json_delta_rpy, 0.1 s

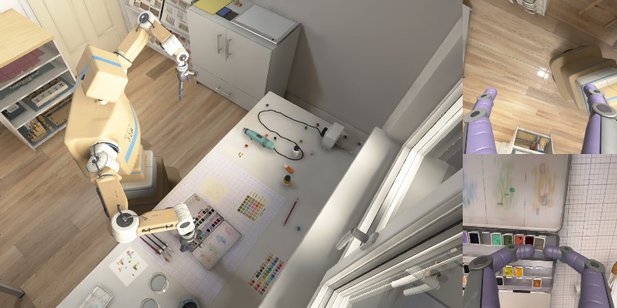R 347 -538 22, 5 -5 -100, -75 -66 0, 10, tips 0 -15 130, 0 12 130. L 370 291 192, 0 0 -100, -34 -94 0, 126, tips 0 75 146, 0 -74 147. Base. Camera 439 -962 1406, 9 54 -84, 99 -13 2

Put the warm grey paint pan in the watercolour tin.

{"right": {"position": {"x": -0.4, "y": -0.7, "z": -0.1}, "rotation": {"roll": -1.2, "pitch": -1.1, "yaw": 0.2}, "grip": 0.07}}
